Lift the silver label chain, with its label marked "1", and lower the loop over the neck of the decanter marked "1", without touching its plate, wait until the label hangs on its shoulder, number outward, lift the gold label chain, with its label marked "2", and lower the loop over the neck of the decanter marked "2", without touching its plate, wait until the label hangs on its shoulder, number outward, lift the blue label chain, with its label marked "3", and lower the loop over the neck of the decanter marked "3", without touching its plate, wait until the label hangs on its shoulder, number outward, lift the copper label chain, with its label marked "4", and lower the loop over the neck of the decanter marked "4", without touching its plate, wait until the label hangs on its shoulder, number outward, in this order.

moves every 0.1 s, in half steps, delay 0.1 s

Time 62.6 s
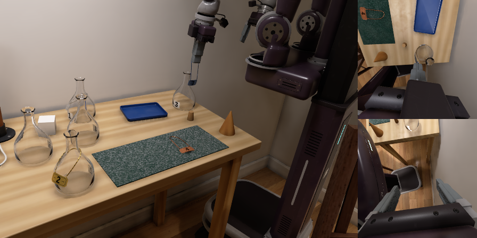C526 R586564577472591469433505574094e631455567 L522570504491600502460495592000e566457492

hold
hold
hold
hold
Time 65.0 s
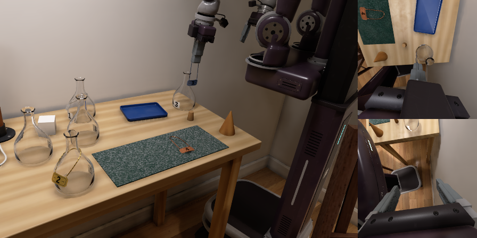C526 R586564577472591469433505574094e631455567 L521570504491600502460495592000e566457492

hold
hold
hold
hold
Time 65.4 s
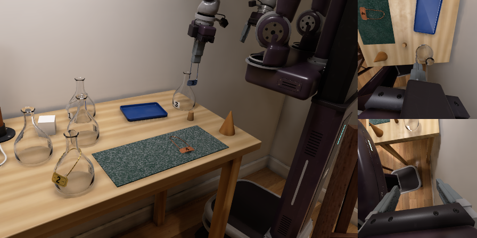C526 R586564577472591469433505574094e631455567 L521570504491600502460495592000e566457492

hold
L493502520502502499500
L485504541
L482504549502500499500
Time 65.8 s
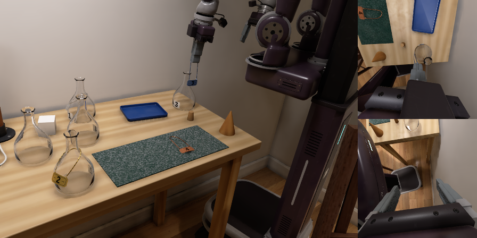C526 R586564577472591469433505574094e631455567 L520570507492600503461494592000e565457492

L480504550
L482512549502500499500
L483520546
L485528541504500498500
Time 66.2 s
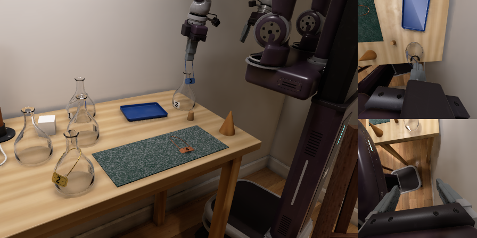C526 R586564577472591469433505574094e631455567 L516573517492600503461494592000e558459497

L487536536
L489544526
L493546520
L497546512
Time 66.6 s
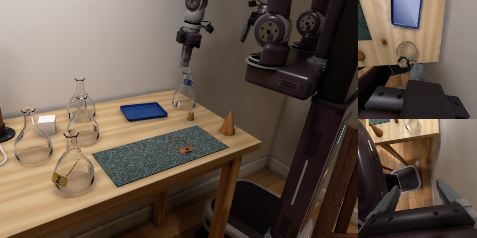C526 R586564577472591469433505574094e631455567 L513581524493600504461494592000e549464504

L498540505
L501524502
hold
hold
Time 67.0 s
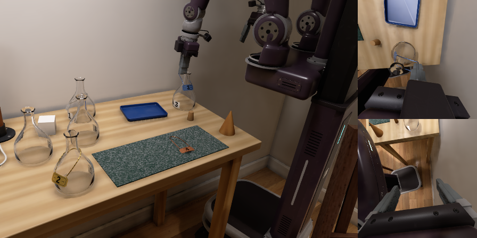C526 R586564577472591469433505574094e631455567 L512588526493600504461494592000e542469508

hold
hold
hold
hold
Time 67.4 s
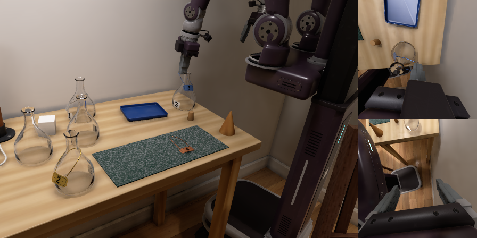C526 R586564577472591469433505574094e631455567 L512588526493600504461493592000e543469508

L502498499500500500511
hold
hold
hold
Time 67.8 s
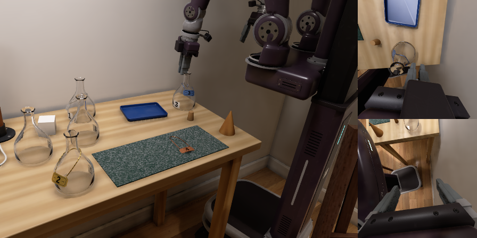C526 R586564577472591469433505574094e631455567 L512588526493600504461493592011e543468508

hold
hold
L500494500501500502500
L500472500505500507500
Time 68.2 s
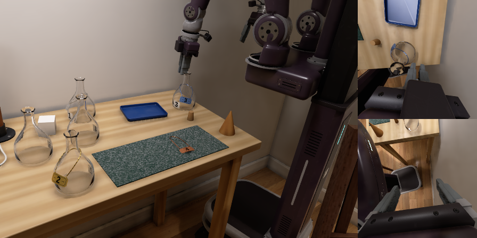C526 R586564577472591469433505574094e631455567 L512588526493600504461493592011e543468508

L501446497507500510515
L499436472505500513500
L495442443503498512528
L493464416498496510500
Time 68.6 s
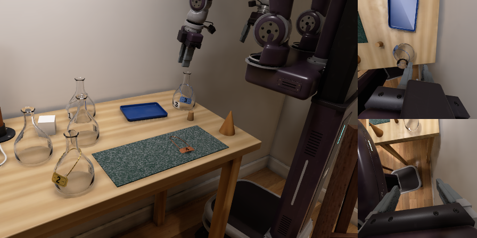C526 R586564577472591469433505574094e631455567 L512577522484598509461486591041e552463502

L490484400494494507515
L489502394493492505500
L489516392492490506506
L489528394490490507500
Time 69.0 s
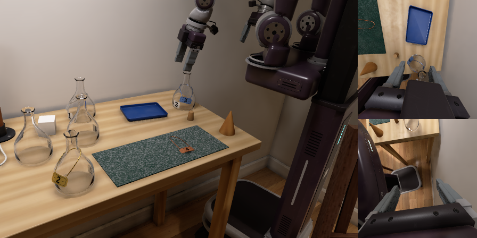C526 R586564577472591469433505574094e631455567 L510575501479598506458486590069e558459492

L493538397488492507500
L494546398488492507500
L494554398490490507500
L495556396490490507500e438536446
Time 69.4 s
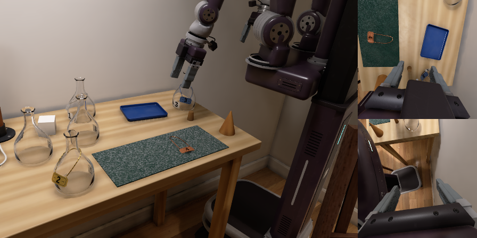C526 R586564577472591469433505574094e631455567 L508584481474597497453490588069e550463487

L497556395490490507500e446542438
L497554401488490507500e454548439
L497552410487492505500e459550439
L498542429489492505500
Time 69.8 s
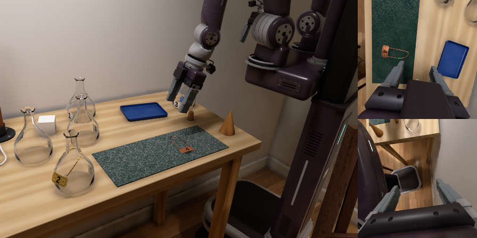C526 R586564577472591469433505574094e631455567 L507596460471595490448493585069e538472474

L499530451493494503500
L500516474
L502504490
L502498499498498501500
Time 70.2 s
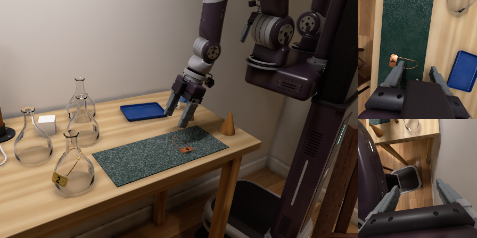C526 R586564577472591469433505574094e631455567 L506602451469594485445495584069e534479465

hold
hold
L501510502504500490500
L502522504509498481500
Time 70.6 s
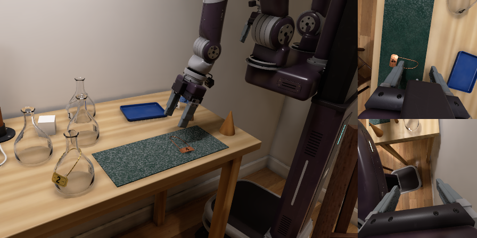C526 R586564577472591469433505574094e631455567 L506602452470594485444496583069e534479465

L502530504514498477500
L502532504515498474500
Re500502500 L502530504511496476500e444520476
L503526501508498479500
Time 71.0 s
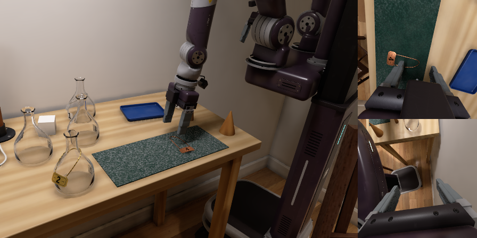C526 R586564577472591469433505574094e631455567 L506609452488599495442498582069e528483463

L503526503508500483500
L502524504507500491500
L502520504506498498500
L503510501
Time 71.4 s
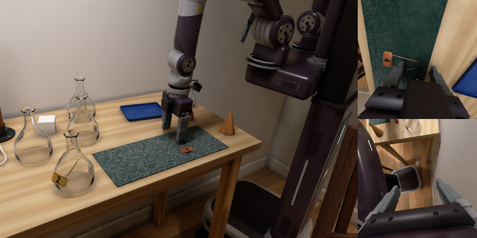C526 R586564577472591469433505574094e631456567 L506615453499600500442499581069e520489459

Le485500489
L501498502
Le483496492
hold
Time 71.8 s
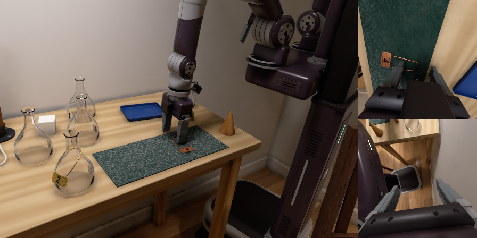C526 R586564577472591469433505574094e631456567 L506616453499600501441498581069e519490459

hold
L502500499
L502504499
L500508500
L501510502
